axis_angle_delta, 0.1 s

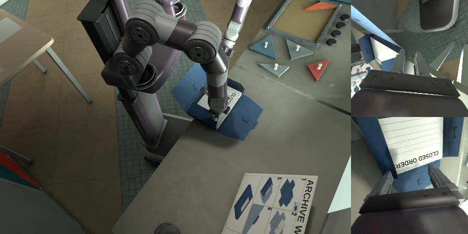R 360 -99 102, 2 39 -92, 35 86 37, 94. L 286 189 46, -21 -61 -76, 31 69 -65, 28. Base. Camera 421 -655 1029, -24 44 -87, 95 30 -11

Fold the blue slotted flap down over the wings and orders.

right position: 0.6 2.2 -1.3; rotation: -0.97 0.25 -0.01 3.6
left position: -3.6 0.6 0.0; rotation: -0.69 -0.30 -0.66 6.5; gripper: 3.3
base: 0.0 0.0 0.0
